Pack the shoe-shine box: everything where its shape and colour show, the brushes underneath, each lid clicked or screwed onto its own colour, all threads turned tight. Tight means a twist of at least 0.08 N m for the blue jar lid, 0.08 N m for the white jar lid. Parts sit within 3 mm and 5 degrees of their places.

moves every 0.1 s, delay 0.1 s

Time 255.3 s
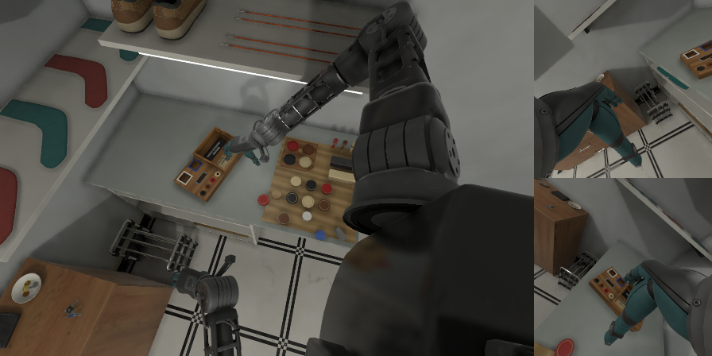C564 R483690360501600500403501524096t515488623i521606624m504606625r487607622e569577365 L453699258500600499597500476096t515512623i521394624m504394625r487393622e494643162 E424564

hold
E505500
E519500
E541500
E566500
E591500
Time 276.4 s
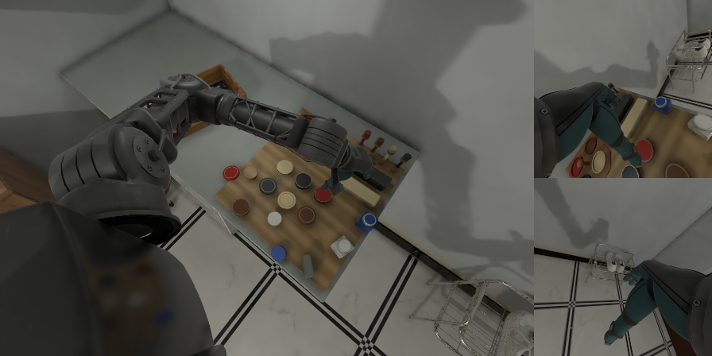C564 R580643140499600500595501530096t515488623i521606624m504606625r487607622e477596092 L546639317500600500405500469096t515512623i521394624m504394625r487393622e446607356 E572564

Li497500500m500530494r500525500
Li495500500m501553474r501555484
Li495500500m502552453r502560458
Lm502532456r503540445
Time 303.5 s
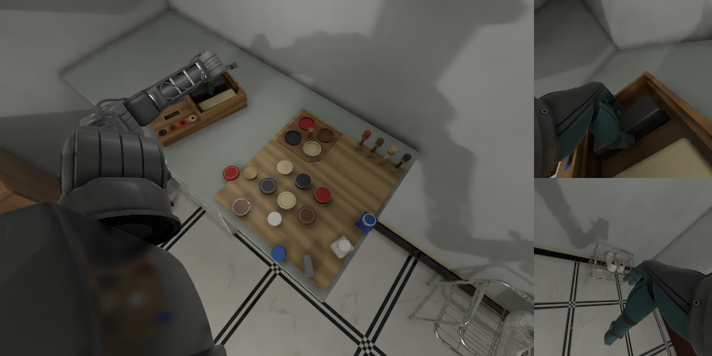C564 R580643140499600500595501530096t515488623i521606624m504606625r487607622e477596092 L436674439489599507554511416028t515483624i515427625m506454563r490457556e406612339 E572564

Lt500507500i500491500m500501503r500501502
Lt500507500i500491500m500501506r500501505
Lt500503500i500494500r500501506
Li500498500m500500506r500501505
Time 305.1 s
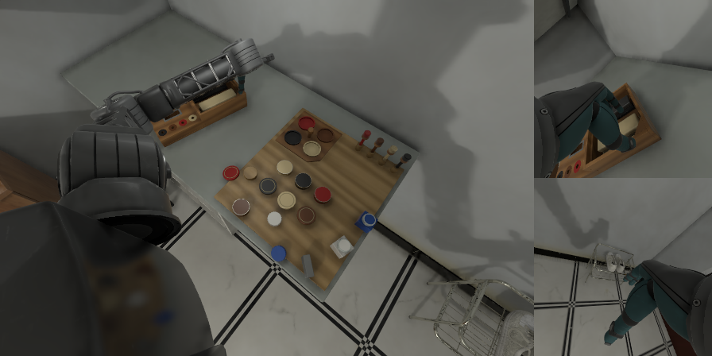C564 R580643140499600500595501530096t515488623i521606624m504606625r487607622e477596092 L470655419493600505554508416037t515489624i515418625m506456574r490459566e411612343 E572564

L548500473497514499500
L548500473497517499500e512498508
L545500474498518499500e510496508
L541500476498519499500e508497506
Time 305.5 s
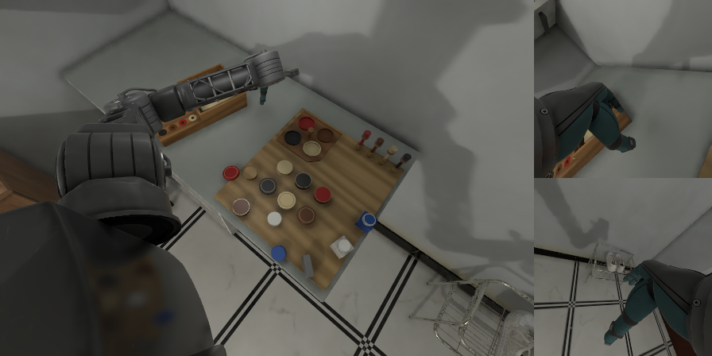C564 R580643140499600500595501530096t515488623i521606624m504606625r487607622e477596092 L490655408495600503535505406037t515489624i515418625m506456574r490459566e416612346 E572564

L537500479498519499500e507497505
L534500480498519498500e506497505
L531500482499519499500
L530500483499520499500
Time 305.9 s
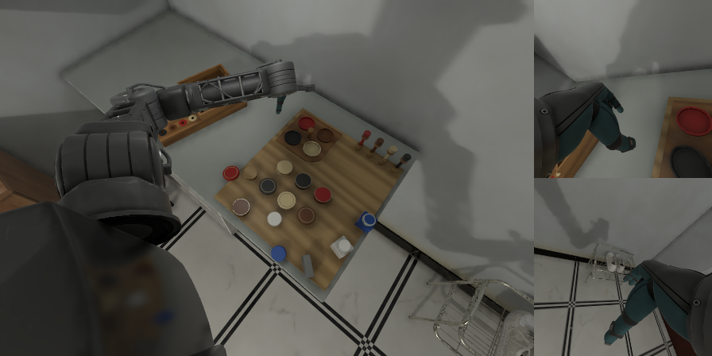C564 R580644140499600500595501530096t515488623i521606624m504606625r487607622e477596092 L506655398497600502507502400037t515489624i515418625m506456574r490459566e420610349 E572564

L528499484499520499500
L526500485499519499500
L525500485499519499500
L525499486499519499500
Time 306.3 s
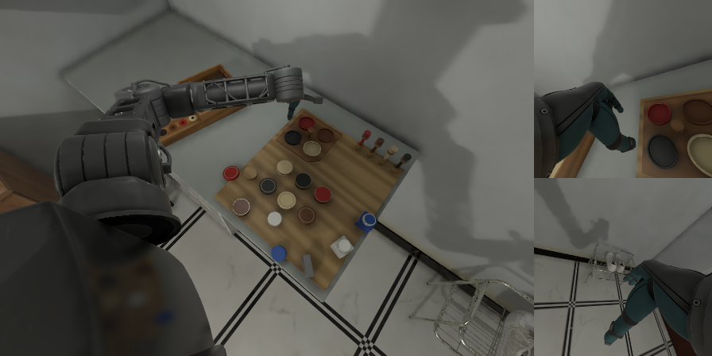C564 R580643140499600500595501530096t515488623i521606624m504606625r487607622e477596092 L518655391498600502479501402037t515489624i515418625m506456574r490459566e422609351 E572564

L524500487499519499500
L523501487499519499500e505494505
L522503487499519499500e506494505
L522506488499518499500
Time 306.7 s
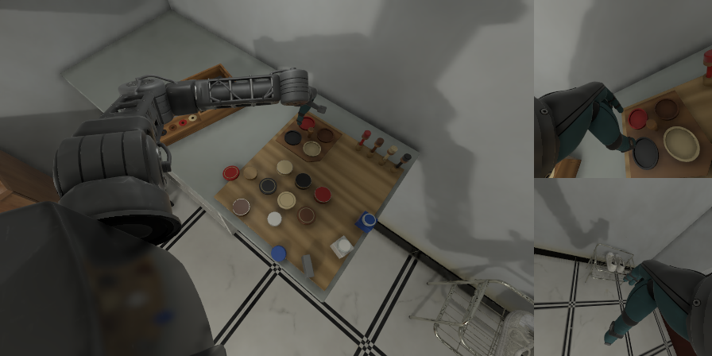C564 R580643140499600500595501530096t515488623i521606624m504606625r487607622e477596092 L528655385499600501452500412037t515489624i515418625m506456574r490459566e425607353 E572564

L518513490499515499500
L511519493499509499500
L505517496500504499500
L502509499500502500500
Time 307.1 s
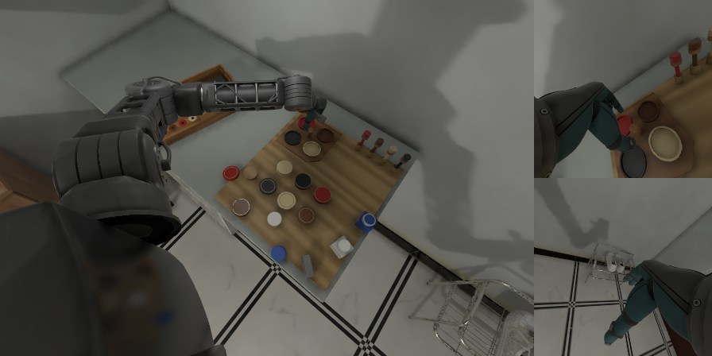C564 R580644140499600500595501530096t515488623i521606624m504606625r487607622e477596092 L534662382500600500437500423037t515489624i515418625m506456574r490459566e428608353 E572564

hold
hold
hold
L499510499t500489500i500511500
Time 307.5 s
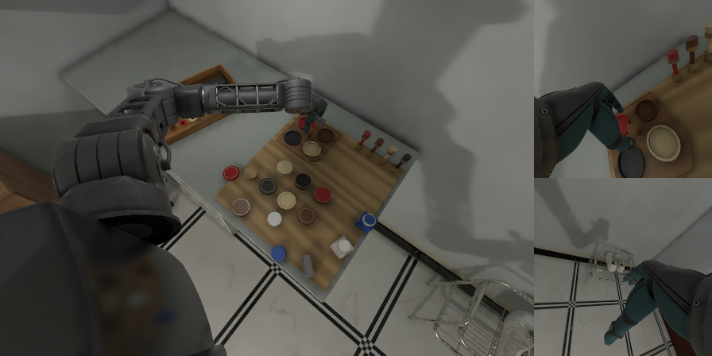C564 R580644140499600500595501530096t515488623i521606624m504606625r487607622e477596092 L535663382500600500436500423037t515489624i515418625m506456574r490459566e428609353 E572564

L499518500t501495500i501505500r500500499
L500521499t500497500i500504500r500501500
L500516500t500497500i500504500
L500509500i500505500
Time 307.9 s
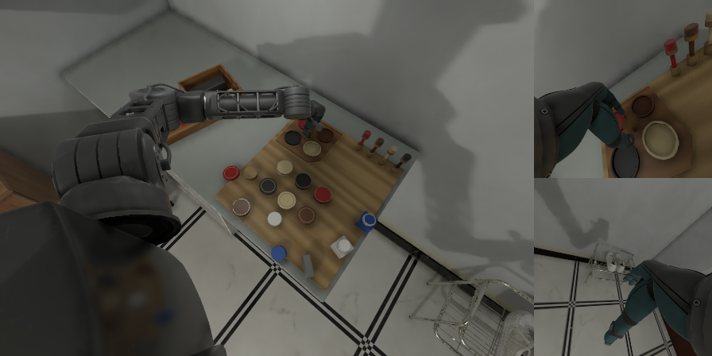C564 R580643140499600500595501530096t515488623i521606624m504606625r487607622e477596092 L535669381500600500436500423028t515483625i515424626m506456574r490460566e428611351 E572564

Lt500496500
L500500500t500497499i500505499r500499500
Lt501489498i501512498m500500498r500499498
Lt500497500i500503500m500500499r500499500
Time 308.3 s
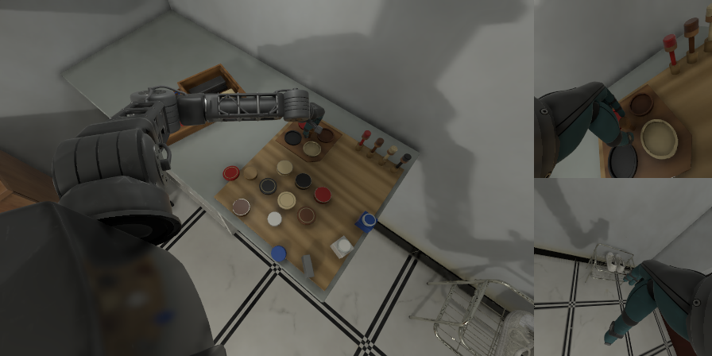C564 R580644140499600500595501530096t515488623i521606624m504606625r487607622e477596092 L535671382500600500436500423020t515478624i515430625m506456574r490460566e429612351 E572564

Lt500498501i500502501m500500501
Lt499499501i499496501m500500501
Lt500497500
Lt500495500
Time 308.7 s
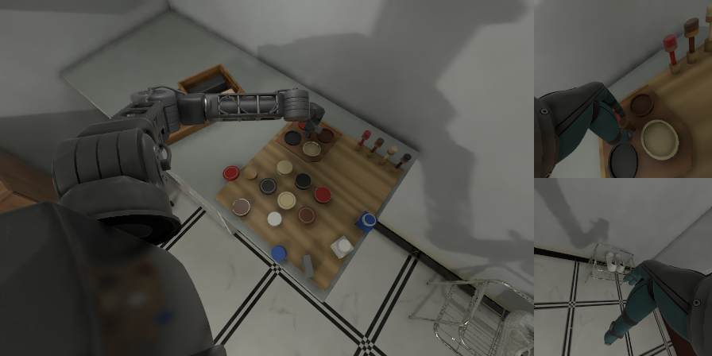C564 R580644140499600500595501530096t515488623i521606624m504606625r487607622e477596092 L535671382500600500436500423015t515474625i515432626m506457574r490459566e429612351 E572564

Lt500495500
Lt500495500
Lt500499500i500502500
Lt500494498i501509498m500500499r500500499
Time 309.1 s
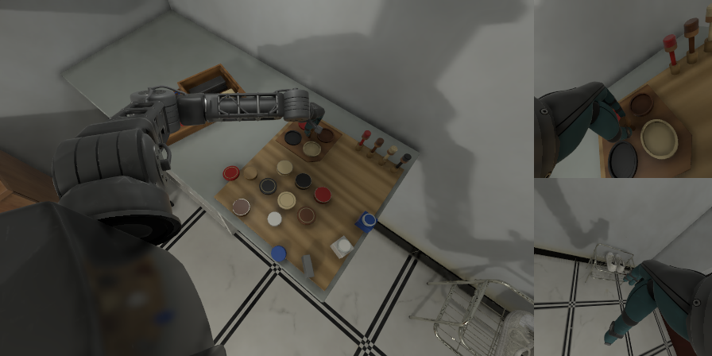C564 R580643140499600500595501530096t515488623i521606624m504606625r487607622e477596092 L535671382500600500436500423010t515469625i515431626m506457574r490459566e429612351 E572564

Lt501486495i502517495m500500497r500500497
Lt502481493i503521493
Li503518494m500500497r500500497
L500497500m500500497r500500497
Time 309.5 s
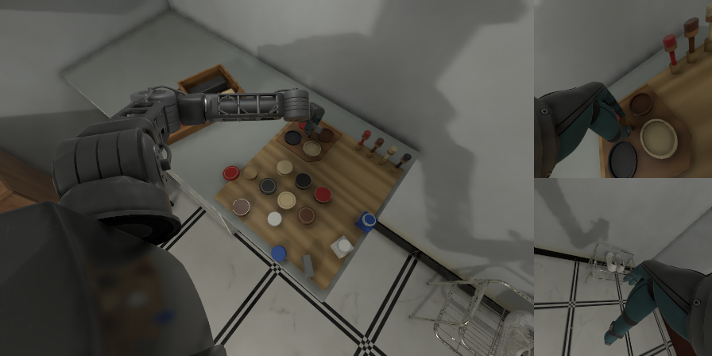C564 R580643140499600500595501530096t515488623i521606624m504606625r487607622e477596092 L535671382500600500436500423006t515467624i515436625m507456571r490459563e429612351 E572564

L500486501499499500500t501485495i502515495m500500497
L499472502t501492498i501509498m500500497r500500497
L495459504500498500500t501494498i501507498m500500497r500500497
L488452506500496500500t500492498i501508498m500500497e489475511
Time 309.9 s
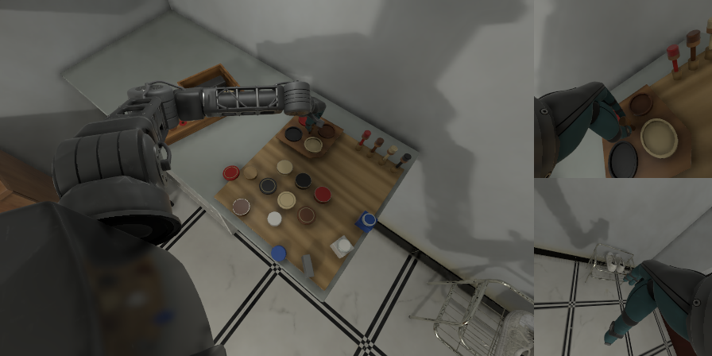C564 R580643140499600500595501530096t515488623i521606624m504606625r487607622e477596092 L534663382500600499437499423007t515467624i515435625m507456568r490459560e428610352 E572564

L477456511500491500500t501490497i502511497m500500497r500499497
L467464517500487500500t501487496i502512496m500500497
L459479521500484501500t501485495i502514496m500499498
L454491523500482501500t501484495i502516495r500499499
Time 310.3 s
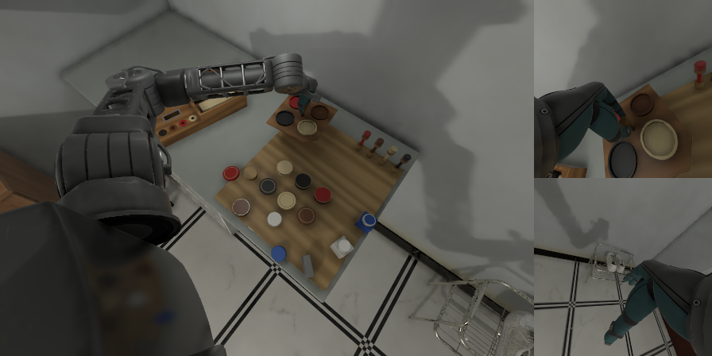C564 R580644140499600500595501530096t515488623i521606624m504606625r487607622e477596092 L521645389500600500452500413007t515467624i516436625m507456564r490458557e418602353 E572564

L452498524500481501500t502482494i502518495m500499499
L451499525500480501500i503518494
L452500525500481501500t502482494
L452500525501481500500
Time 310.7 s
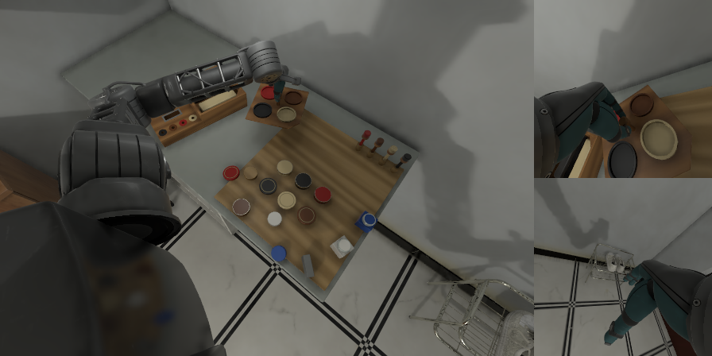C564 R580643140499600500595501530096t515488623i521606624m504606625r487607622e477596092 L503645398500600499475499403007t515467624i515436625m507455563r490457556e411607346 E572564

L452500525501481500500e485507485
L452501524500481501500e487504488
L452500525500481501500e490504489
L453499524501481501500e492504490
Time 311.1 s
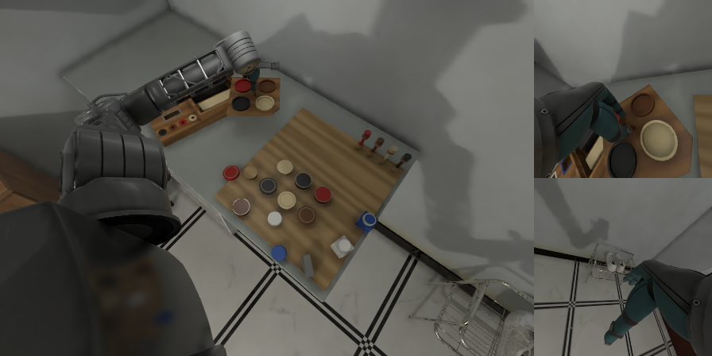C564 R580643140499600500595501530096t515488623i521606624m504606625r487607622e477596092 L480644410500600499506499400007t515467624i516436625m507455563r490457556e404611338 E572564

L453500524501481501500e494503492
L452500524500481500500e496502494
L452500525500481500500e497501496
L453501524500481501500e498500498
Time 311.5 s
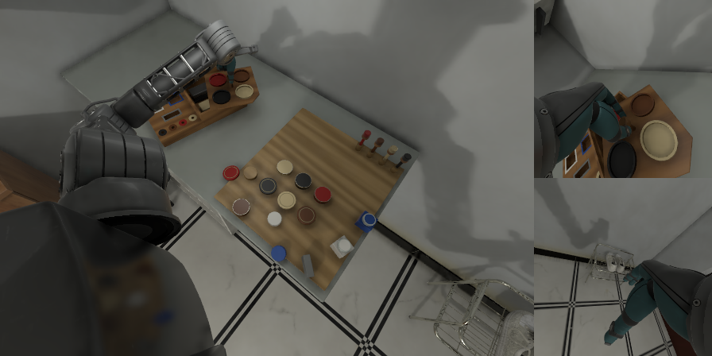C564 R580643140499600500595501530096t515488623i521606624m504606625r487607622e477596092 L462644419500600500530500405007t515467624i516436625m507455563r490457556e402612336 E572564

L456505523501482501500
L461509520501484501500
L474516513500490500500
L488519506500495500500
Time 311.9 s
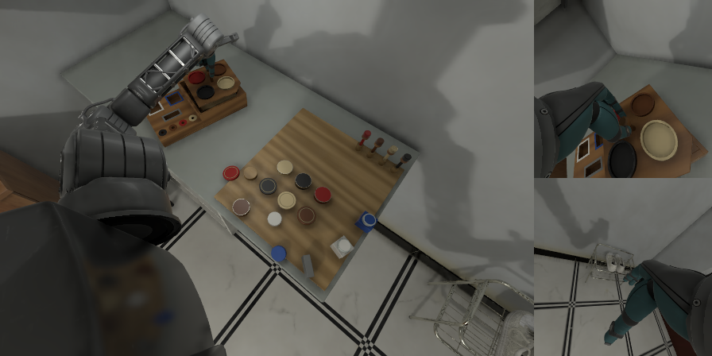C564 R580643140499600500595501530096t515488623i521606624m504606625r487607622e477596092 L444648428499600500553500415007t515467624i516436625m507455563r490457556e402613335 E572564

L497513502
Lt503482494
hold
hold
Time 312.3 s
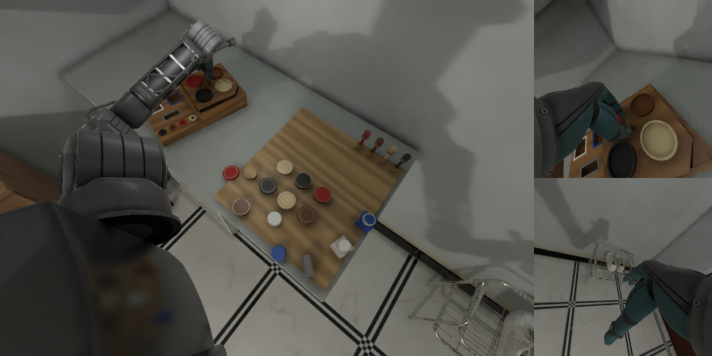C564 R580643140499600500595501530096t515488623i521606624m504606625r487607622e477596092 L442652429500600500555500417007t516467624i516436625m507455563r490457556e402614334 E572564

L500500500501500500500
L500500500501498498500
L500501499502496495500
L500502500
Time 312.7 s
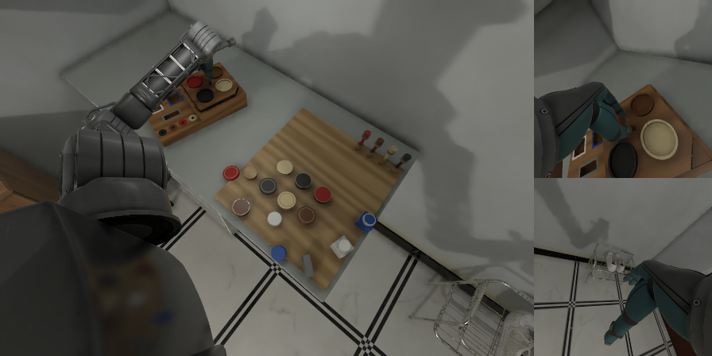C564 R580643140499600500595501530096t515488623i521606624m504606625r487607622e477596092 L442652429502600501557500418007t516467624i516436625m507455563r490457556e402614334 E572564

L500504500e498499499
L499503502
L498502503
L498502501501500500500
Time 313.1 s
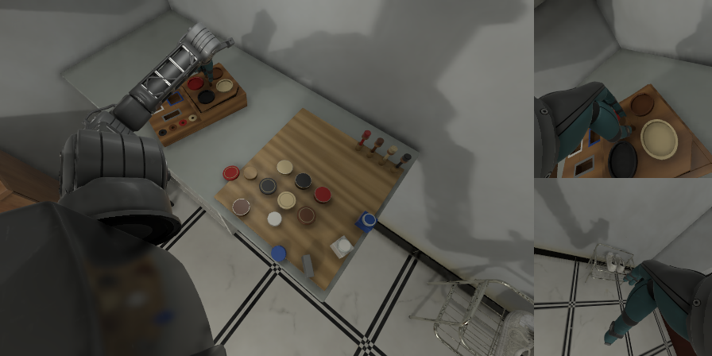C564 R580643140499600500595501530096t515488623i521606624m504606625r487607622e477596092 L442654429504600502558499419007t516467624i516436625m507455563r490457556e402615333 E572564

L498503498502500501500
L499504497501500502500
L500504498500500503500
L502504501499500503500
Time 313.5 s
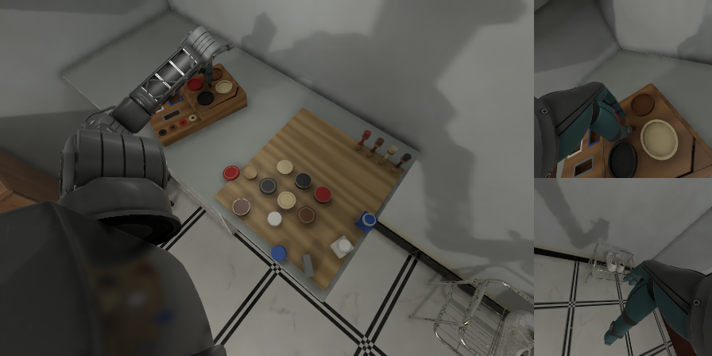C564 R580643140499600500595501530096t515488623i521606624m504606625r487607622e477596092 L442655429502600504558502419007t516467624i516436625m507455563r490457556e401615332 E572564

L502504502498500503500
L502504502
L502504501499500502500
L501504500
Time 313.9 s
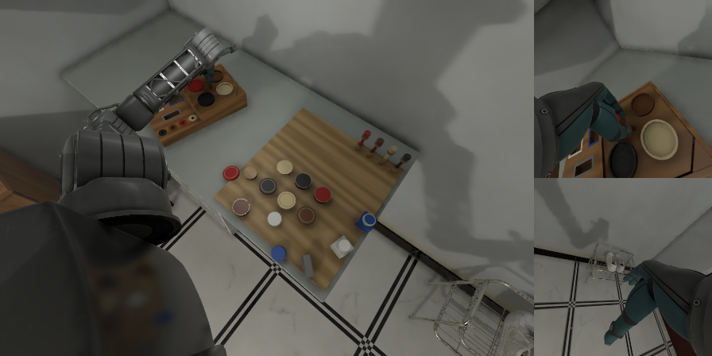C564 R580643140499600500595501530096t515488623i521606624m504606625r487607622e477596092 L442658429498600501558502418007t516467624i516436625m507455563r490457556e403615334 E572564

L501503500
L500503500
hold
L500500500
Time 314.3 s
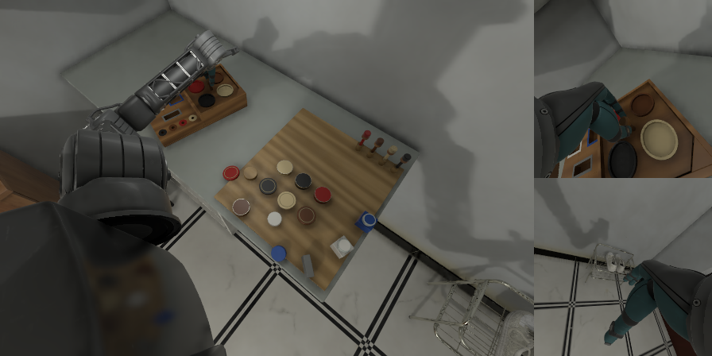C564 R580643140499600500595501530096t515488623i521606624m504606625r487607622e477596092 L442659429498600501558502418007t516467624i516436625m507455563r490457556e403615334 E572564

hold
Lt503484495i502515495
Lt501493498i500506498
Lt500501500i500499500
Lt500503500i500497500
Lt500505500i501496500
Lt500509500i500493500m500501504r500501504
Li499495500m500501506r500501505
Lt499505500i499498500m500500507r500501505
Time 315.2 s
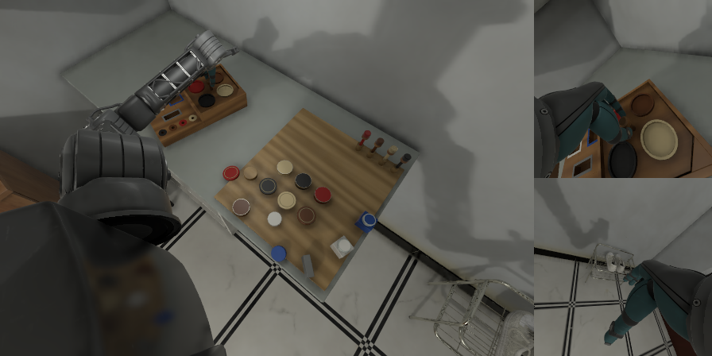C564 R580643140499600500595501530096t515488623i521606624m504606625r487607622e477596092 L442659429498600501558502418014t516472624i516431625m507455563r490458557e403615334 E572564

Lm500500506r500501505
L500490500m499500505r500501505
L500478500m499501504
L500472501m500500502
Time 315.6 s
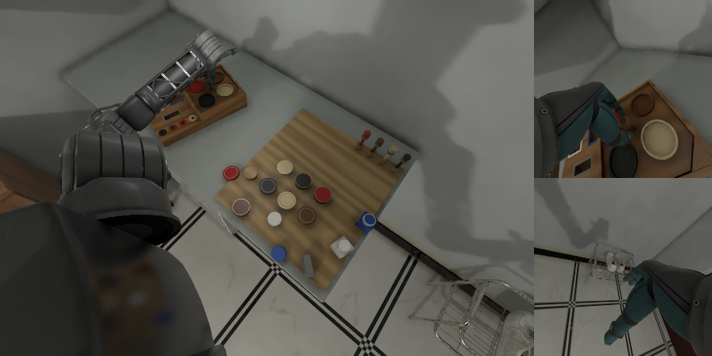C564 R580643140499600500595501530096t515488623i521606624m504606625r487607622e477596092 L442657429498600501558502419020t515477624i515429625m507456572r490459564e403615334 E572564

L500474501m500500501e498492506
L500483500
Lm500500501
hold
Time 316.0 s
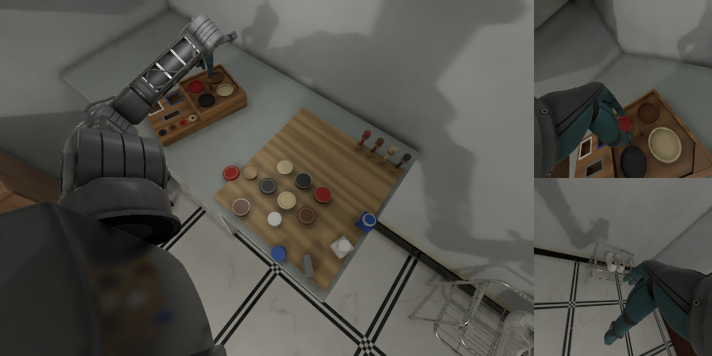C564 R580643140499600500595501530096t515488623i521606624m504606625r487607622e477596092 L442647429498600501558503418020t515477624i515428625m506457574r490460566e402612336 E572564

hold
hold
B500500505
B500500516
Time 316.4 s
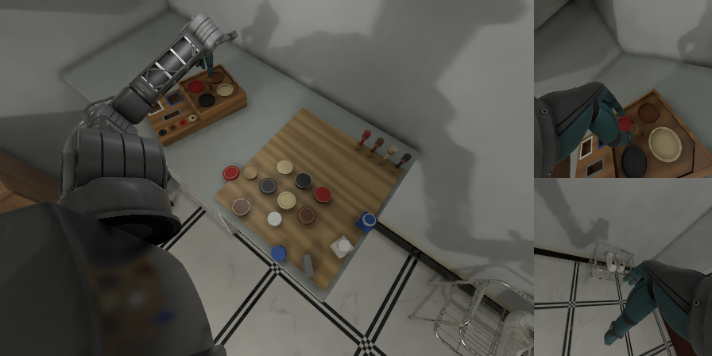C564 R580643140499600500595501530096t515488623i521606624m504606625r487607622e477596092 L443647429498600501558502419020t515477624i515428625m506457574r490460566e402612336 E572564

B500500530
B500500543
B500500554
B500500563
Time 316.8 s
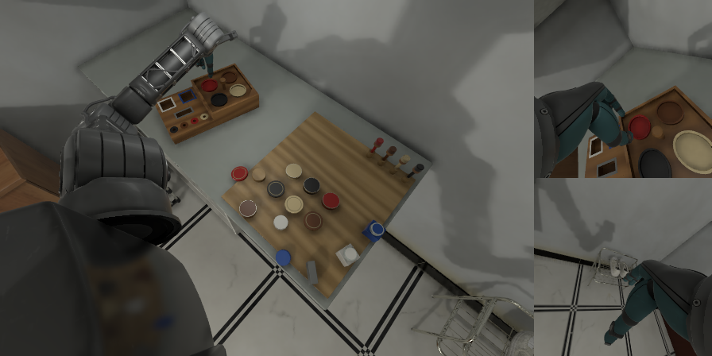C563 R584642140499600500595501532096t515488623i521606624m504606625r487607622e482595089 L440645426497600501560502420020t515477624i515428625m506457574r490460566e402610332 E572564

B500500570
B500500575
B500500577
B500500566
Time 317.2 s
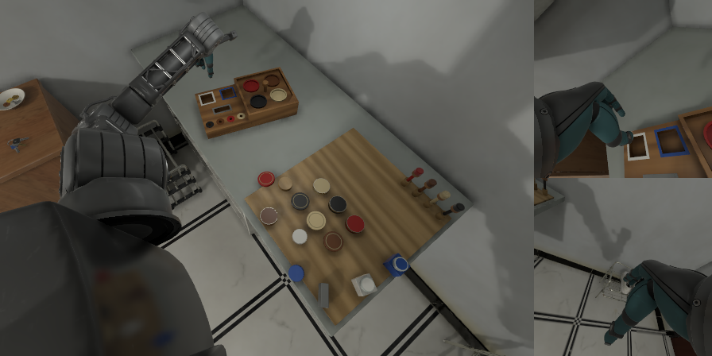C564 R582642146499600500594501533096t515488623i521606624m504606625r487607622e480595094 L434646430498600501561502421020t515477624i515428625m506457574r490460566e397611336 E572564

hold
hold
hold
hold
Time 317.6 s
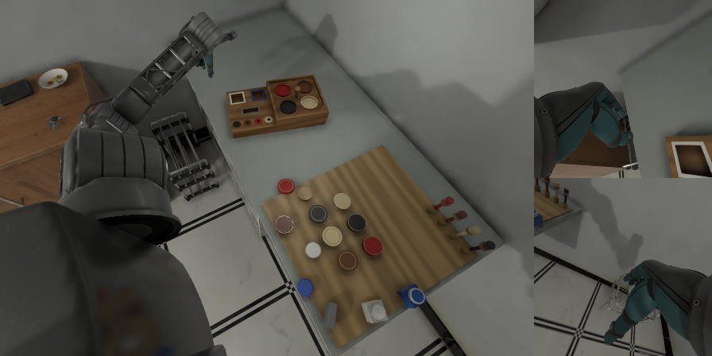C564 R586644138499600500595501531096t515488623i521606624m504606625r487607622e484597089 L446647426498600501559502419020t515477624i515428625m506457574r490459566e407613332 E572564

hold
hold
hold
hold
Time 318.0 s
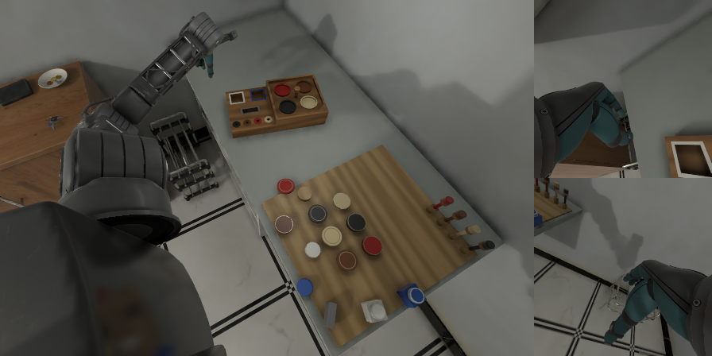C564 R586644138499600500595501531096t515488623i521606624m504606625r487607622e484597089 L446647426498600501559502419020t515477624i515428625m506457574r490459566e407613332 E572564

hold
Lt500501501i500499501
Lt500507502i501491502m499499510
Lt500519502i502480502m498490530
Lt500528499i505472499m498462546
Lt500528497i507476497m499447540
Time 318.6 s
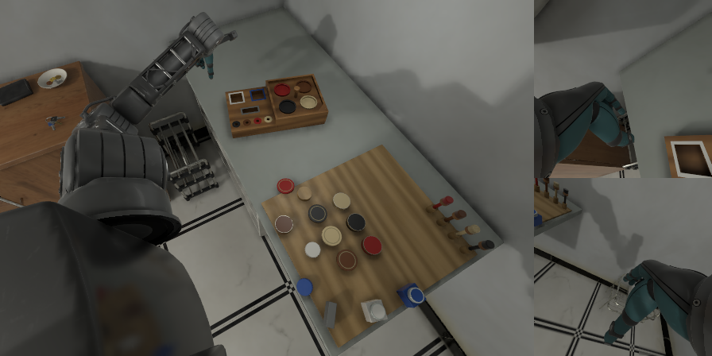C564 R586644138499600500595501531096t515488623i521606624m504606625r487607622e484597089 L446647426497600501559502419032t515485626i516419627m506456586r490459566e407613332 E572564

Li506485497m502449521
Lm502468504
hold
hold
